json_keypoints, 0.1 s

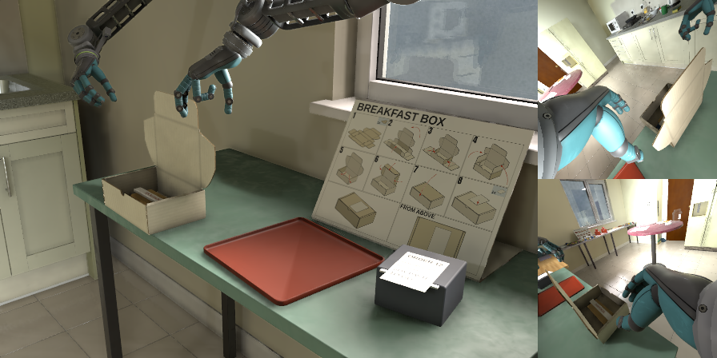R 134 -338 1044, -38 58 -72, 83 56 1, 37, tips 15 21 125, 24 72 125, 6 72 125, -10 40 66. L 23 53 1076, 0 -8 -100, -96 27 -2, 78, tips 15 -2 125, 23 -93 126, 6 -97 125, -10 -40 66. Base. Camera 507 1123 1330, -48 -81 -33, -86 51 0
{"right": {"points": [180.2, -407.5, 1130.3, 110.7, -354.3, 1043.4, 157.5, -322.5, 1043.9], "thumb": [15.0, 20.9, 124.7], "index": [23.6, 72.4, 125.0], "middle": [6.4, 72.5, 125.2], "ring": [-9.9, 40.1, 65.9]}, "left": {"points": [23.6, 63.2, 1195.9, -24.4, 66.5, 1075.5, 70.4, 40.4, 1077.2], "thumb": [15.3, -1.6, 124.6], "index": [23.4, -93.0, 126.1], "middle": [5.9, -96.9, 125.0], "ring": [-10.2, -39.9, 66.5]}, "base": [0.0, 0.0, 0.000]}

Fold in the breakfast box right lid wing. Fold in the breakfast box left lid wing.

{"right": {"points": [168.0, -402.1, 1126.3, 99.0, -348.2, 1039.4, 146.1, -316.9, 1039.9], "thumb": [15.2, 21.0, 124.7], "index": [23.6, 72.7, 125.3], "middle": [6.4, 72.5, 125.3], "ring": [-9.9, 40.2, 65.8]}, "left": {"points": [20.2, 61.6, 1188.9, -19.5, 62.6, 1068.6, 59.0, 41.2, 1070.0], "thumb": [15.3, -12.6, 124.6], "index": [23.4, -83.9, 125.1], "middle": [6.0, -84.9, 125.0], "ring": [-10.2, -39.9, 66.4]}}
